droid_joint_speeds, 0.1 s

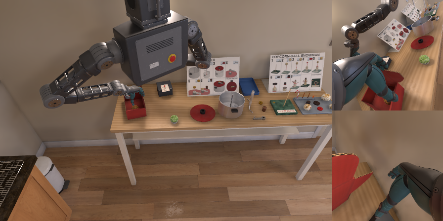R joints 1 34 -37 117 -1 -68 49, 441 -162 220, 4 -1 -100, 100 0 4, 96, tips 15 -12 123, 21 106 124, 4 106 125, -13 107 122. L joints 27 63 -98 138 -2 -31 30, 167 60 234, 6 -16 -99, -29 94 -17, 83, tips 15 2 124, 21 -96 125, 4 -96 125, -12 -97 122. Torso joints 752. Base. Camera -943 488 1221, 63 -36 -69, -54 -84 -6

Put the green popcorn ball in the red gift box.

[0.00, -0.01, 0.00, 0.00, 0.00, 0.00, 0.00, 0.00, 0.000, 0.000, 0.000, 0.000, 0.000, 0.000, 0.000, 0.000, 0.000, 0.000, 0.000, 0.000, -0.40, -0.79, -0.13, -0.22, -0.32, -0.63, -0.08, 0.14, 0.000, 0.000, 0.000, 0.000, 0.000, 0.000, 0.000, 0.000, 0.000, 0.000, 0.000, 0.000, 0.000, 0.000, 0.000, 0.00]
